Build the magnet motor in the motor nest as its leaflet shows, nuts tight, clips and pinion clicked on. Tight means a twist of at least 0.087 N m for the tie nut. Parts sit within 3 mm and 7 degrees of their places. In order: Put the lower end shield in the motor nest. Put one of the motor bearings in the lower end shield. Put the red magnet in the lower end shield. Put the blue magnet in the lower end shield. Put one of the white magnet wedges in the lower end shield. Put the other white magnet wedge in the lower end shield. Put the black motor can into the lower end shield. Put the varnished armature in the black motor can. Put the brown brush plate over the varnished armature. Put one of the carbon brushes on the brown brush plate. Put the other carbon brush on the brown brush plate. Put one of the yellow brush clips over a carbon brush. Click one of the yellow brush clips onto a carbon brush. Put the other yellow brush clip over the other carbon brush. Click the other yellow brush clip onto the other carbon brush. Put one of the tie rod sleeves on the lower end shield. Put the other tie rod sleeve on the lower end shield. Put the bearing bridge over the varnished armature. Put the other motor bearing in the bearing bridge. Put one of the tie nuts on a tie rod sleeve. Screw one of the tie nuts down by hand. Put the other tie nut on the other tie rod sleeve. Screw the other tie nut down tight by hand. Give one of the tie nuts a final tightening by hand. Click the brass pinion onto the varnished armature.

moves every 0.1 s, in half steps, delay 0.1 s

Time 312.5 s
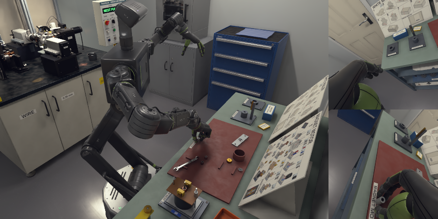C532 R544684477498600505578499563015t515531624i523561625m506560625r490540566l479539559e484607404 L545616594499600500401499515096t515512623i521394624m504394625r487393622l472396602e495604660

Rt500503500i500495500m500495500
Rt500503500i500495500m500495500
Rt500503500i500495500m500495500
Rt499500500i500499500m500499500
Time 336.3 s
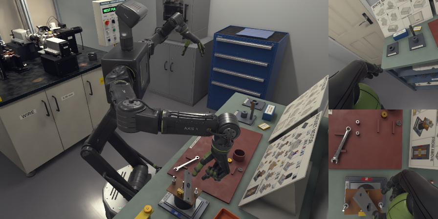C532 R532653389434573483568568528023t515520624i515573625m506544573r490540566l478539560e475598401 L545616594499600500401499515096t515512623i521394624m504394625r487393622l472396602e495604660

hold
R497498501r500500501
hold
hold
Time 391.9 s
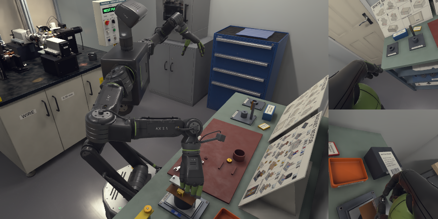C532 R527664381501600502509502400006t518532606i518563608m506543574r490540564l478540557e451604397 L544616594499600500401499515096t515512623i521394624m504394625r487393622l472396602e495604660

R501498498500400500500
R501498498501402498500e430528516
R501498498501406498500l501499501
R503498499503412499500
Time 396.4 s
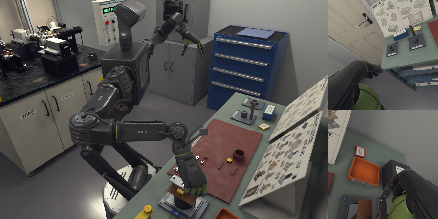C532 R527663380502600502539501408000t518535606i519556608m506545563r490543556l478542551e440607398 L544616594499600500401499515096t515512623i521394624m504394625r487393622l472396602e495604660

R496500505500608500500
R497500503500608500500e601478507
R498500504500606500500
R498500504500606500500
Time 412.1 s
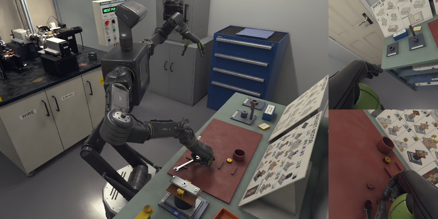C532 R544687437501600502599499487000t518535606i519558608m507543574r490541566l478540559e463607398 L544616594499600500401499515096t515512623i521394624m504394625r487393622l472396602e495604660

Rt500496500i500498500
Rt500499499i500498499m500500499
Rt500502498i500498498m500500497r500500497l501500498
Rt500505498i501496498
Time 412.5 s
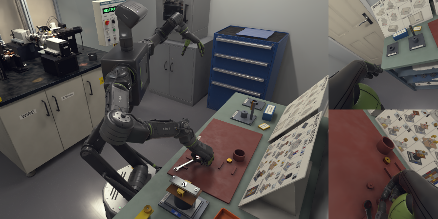C532 R544687437501600502599499487000t518534606i519555608m507543574r490541566l478540559e463607398 L544616594499600500401499515096t515512623i521394624m504394625r487393622l472396602e495604660

Rm500500497r500500497l501500497
Ri501495498m500500497r500500497
R498496499t500505498m500500497l500500498
R498492499m500500497r500500497l500500498
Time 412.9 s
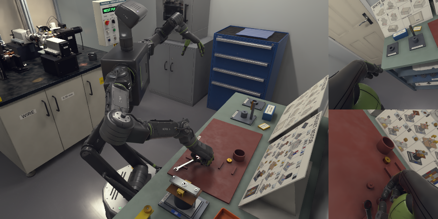C532 R544687437501600502599499487000t518535606i519555608m507543570r490541562l479540556e463607398 L544616594499600500401499515096t515512623i521394624m504394625r487393622l472396602e495604660

R498486499m500500497l500501498
R497482501m500500497r500501497l500501498
R497486501
Rm500500497r500501498l500501498
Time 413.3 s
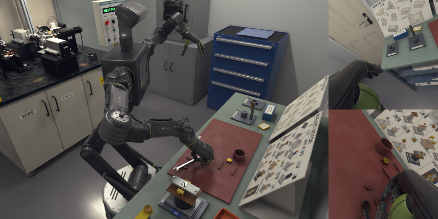C532 R544685437501600502599499487000t518535606i519555608m507544566r490541559l479541554e462607397 L545616594499600500401499515096t515512623i521394624m504394625r487393622l472396602e495604660

hold
R500498500m500501498r499501498l500501498
hold
R496480498500496500500
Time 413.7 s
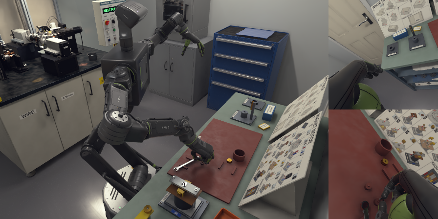C532 R544684437501600502599499487000t518535606i519555608m507544563r490542556l478542551e462607397 L544616594499600500401499515096t515512623i521394624m504394625r487393622l472396602e495604660

R493454495500488500500
R486442486500476500500
R479444478499462502500
R477454473500452500500
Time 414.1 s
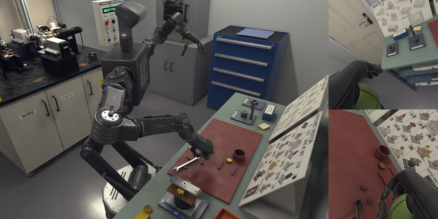C532 R542676435501600502600499500000t518535606i519555608m507544563r490542556l478542551e456606397 L545616594499600500401499515096t515512623i521394624m504394625r487393622l472396602e495604660

R477466471500448500500
R477474471500448500500
R477478473500448500500
R475480472500446500500
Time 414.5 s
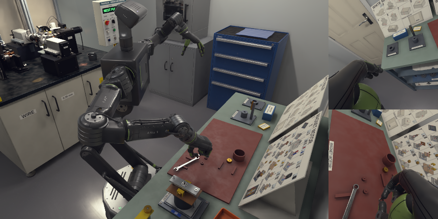C532 R537668429501600501593499536000t518535606i519555608m507544563r490542556l478542551e445607397 L544616594499600500401499515096t515512623i521394624m504394625r487393622l472396602e495604660

R475482472500446500500
R477480473500448500500
R476480475500448500500
R476480475500448500500
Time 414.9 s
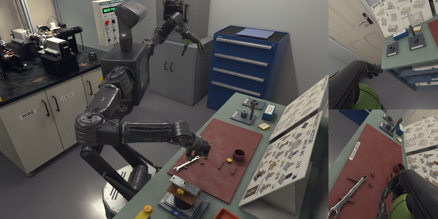C532 R532664423502600501573498569000t518535606i519555608m507544563r490542556l478542551e442608397 L544616594499600500401499515096t515512623i521394624m504394625r487393622l472396602e495604660

R477482473500448500500
R477482473499448502500
R477482473499448502500
R477480473499448502500
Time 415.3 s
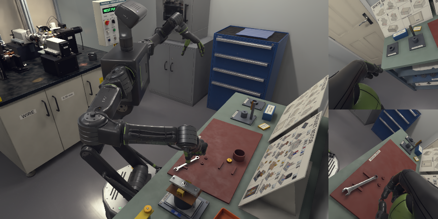C532 R527661417502600501541499591000t518535606i519555608m507544563r490542556l478542551e445607397 L544616594499600500401499515096t515512623i521394624m504394625r487393622l472396602e495604660

R477480473500448500500e528484501
R477482473500448500500e528484501
R477482473499450502500e528486501
R475482472497450501500e527488503
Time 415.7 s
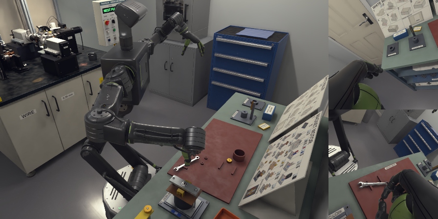C532 R522657411502600501504499600000t518535606i519555608m507544563r490542556l478542551e451604397 L544616594499600500401499515096t515512623i521394624m504394625r487393622l472396602e495603660

R475480472497448501500
R475480472499448502500
R476482475499450502500
R476484475499450502500
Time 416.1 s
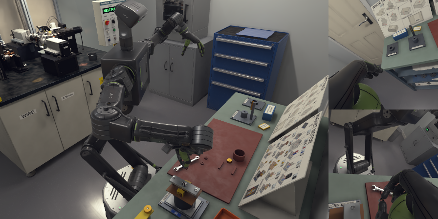C532 R517653405502600501466500594000t518535606i519555608m507544563r490542556l478542551e456602397 L544616594499600500401499515096t515512623i521394624m504394625r487393622l472396602e495604660

R476488475500448500500
R477496473500448500500
R477508473497450501500
R481524479497460501500e506492502
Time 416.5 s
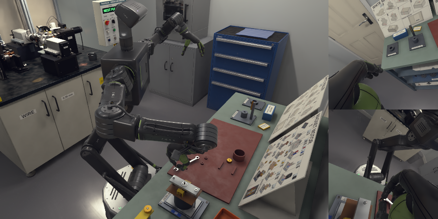C532 R512652399503600501434501575000t518535606i519555608m507544563r490542556l478542551e459601397 L544616594499600500401499515096t515512623i521394624m504394625r487393622l472396602e495604660

R486540488500476500500
R493534495500488500500
hold
hold
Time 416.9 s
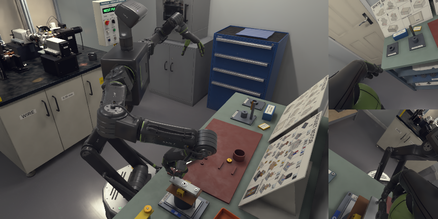C532 R510660396502600501422501563000t518535606i519555608m507544563r490542556l478542551e460600397 L544616594499600500401499515096t515512623i521394624m504394625r487393622l472396602e495604660

hold
hold
R497498501
R498498504
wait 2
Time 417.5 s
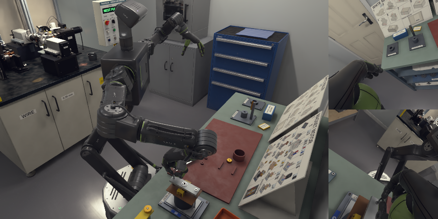C532 R510659396502600501422501563000t518535606i519555608m507544563r490542556l478542551e460600397 L544616594499600500401499515096t515512623i521394624m504394625r487393622l472396602e495604660

hold
R499500502
R500502500
R500502500
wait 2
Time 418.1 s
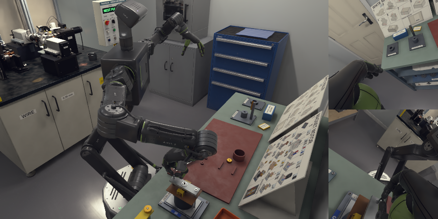C532 R510660396502600501422501563000t518535606i519555608m507544563r490542556l478542551e461601398 L544616594499600500401499515096t515512623i521394624m504394625r487393622l472396602e495604660

hold
R497504501501500498500
R497508501
R497506501t502505498m500501500r500501500
hold
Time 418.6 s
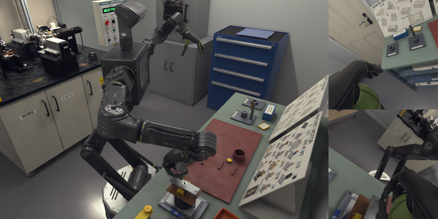C532 R510661396503600501422501563000t518535606i519555608m507544563r490542556l478542551e461601397 L544616594499600500401499515096t515512623i521394624m504394625r487393622l472396602e495604660

hold
hold
R498500499500544500500
R498502499500588500500
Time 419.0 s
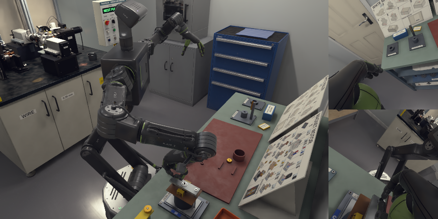C532 R510662396503600501422501563000t519535606i519555608m507545563r490543556l478542551e461601397 L544616594499600500401499515096t515512623i521394624m504394625r487393622l472396602e495604660

R499502497500608500500
R499502497500608500500
R496500498500608500500
R496500498500608500500
